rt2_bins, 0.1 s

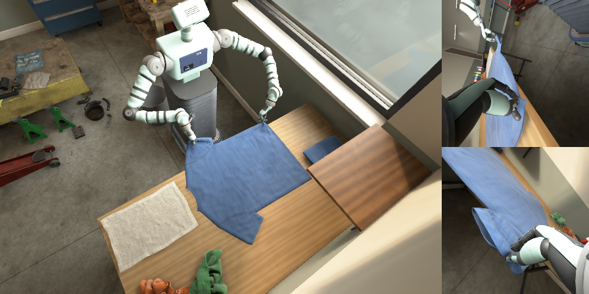R 426 -216 36, 0 0 -100, 100 0 0, 0, tips 13 33 106, 18 45 106, 4 44 106. L 530 279 33, 42 0 -91, -1 100 0, 0, tips 15 -53 97, 16 -61 104, 5 -26 98. Base. Camera 1138 -497 1342, -40 28 -88, 53 85 3

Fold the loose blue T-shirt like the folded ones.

0 128 128 128 128 128 128 255 128 128 128 128 128 128 128 128 128 128 128 128 128 128 128 254 128 128 128 128 128 128 128 128 128 119 128 128
